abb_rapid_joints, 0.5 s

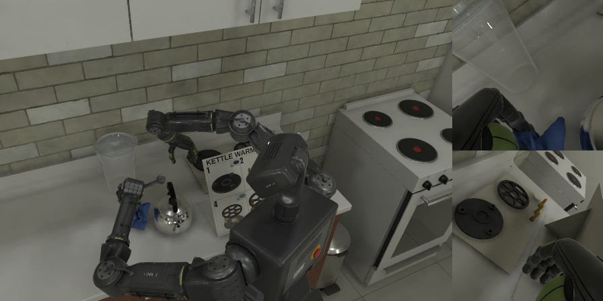R joints 108 2 -117 48 105 -114 149, 563 -129 196, 1 7 -100, -37 -93 -7, 46, tips 15 16 124, 21 77 125, 4 77 125, -13 77 122, -28 79 110. L joints 68 31 -66 90 53 -68 37, 585 80 84, -2 -8 -100, -94 34 -1, 1, tips 5 -36 125, 20 -46 124, 4 -57 128, -13 -49 122, -28 -48 109. Torso joints 469. Base. Camera -308 676 1206, 49 -60 -63, -75 -66 5
T_ROB_R: MoveAbsJ [108.3,2.4,-116.6,47.7,104.9,-113.7,148.5], vmax, fine, tool0;
T_ROB_R: g_MoveTo 45.9;
T_ROB_R: Set_thumb [15.0,16.3,123.9];
T_ROB_R: Set_index [21.0,77.4,125.3];
T_ROB_R: Set_middle [4.1,77.1,125.2];
T_ROB_R: Set_ring [-12.6,77.3,121.8];
T_ROB_R: Set_little [-27.6,79.5,109.6];
T_ROB_L: MoveAbsJ [67.8,30.6,-66.2,89.8,52.9,-67.8,37.0], vmax, fine, tool0;
T_ROB_L: g_MoveTo 0.6;
T_ROB_L: Set_thumb [4.7,-36.2,124.6];
T_ROB_L: Set_index [20.2,-46.5,124.3];
T_ROB_L: Set_middle [3.8,-57.1,128.3];
T_ROB_L: Set_ring [-13.2,-48.7,122.0];
T_ROB_L: Set_little [-27.9,-48.4,109.4];
Set_torso [468.9];
Set_base [0.0,0.0,0.0];

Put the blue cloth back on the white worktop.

T_ROB_R: MoveAbsJ [112.4,19.6,-122.0,63.8,100.9,-109.0,145.0], vmax, fine, tool0;
T_ROB_R: g_MoveTo 46.3;
T_ROB_R: Set_thumb [15.1,16.1,123.9];
T_ROB_R: Set_index [21.0,77.5,125.3];
T_ROB_R: Set_middle [3.9,76.9,125.0];
T_ROB_R: Set_ring [-12.6,77.5,121.9];
T_ROB_R: Set_little [-27.7,79.6,109.6];
T_ROB_L: MoveAbsJ [67.8,24.5,-69.5,76.0,52.5,-61.3,26.4], vmax, fine, tool0;
T_ROB_L: g_MoveTo 0.0;
T_ROB_L: Set_thumb [18.4,-71.4,109.7];
T_ROB_L: Set_index [18.5,-31.9,117.5];
T_ROB_L: Set_middle [4.8,-42.3,121.4];
T_ROB_L: Set_ring [-12.7,-46.9,121.2];
Set_base [-0.1,0.0,0.0];
